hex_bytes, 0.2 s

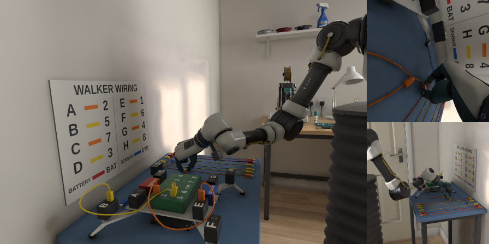R -5 304 769, -4 85 53, -100 0 -8, 3, tips 16 33 125, 16 58 127, 6 45 63, -10 43 56, -22 42 51. Base. Camera 324, -1 16 99, 100 4 0

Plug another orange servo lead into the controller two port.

800800800800800800EB38037B780480384E807800800800800800800800800800800800800
